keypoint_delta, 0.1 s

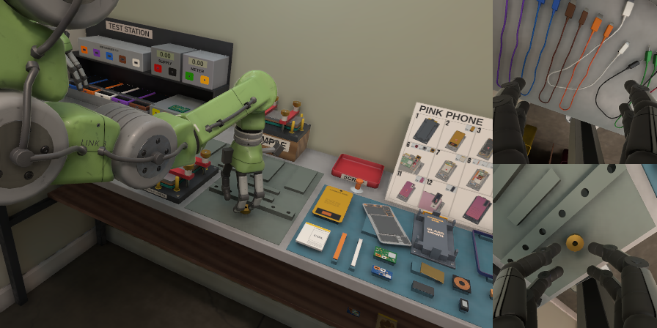R 37 459 695, 0 100 0, 44 0 -90, 35, tips 19 -25 147, 18 25 146, -18 25 147, -18 -25 147. L -528 352 1073, 0 100 0, 100 0 -5, 126, tips 18 74 147, 18 -74 147, -18 -74 147, -18 74 147. Base. Camera 498, 5 46 88, 99 -11 0

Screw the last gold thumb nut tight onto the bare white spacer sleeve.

R500503498497501503504501497t500500500i500501500m500500500r500500500 L500500500 B500500500
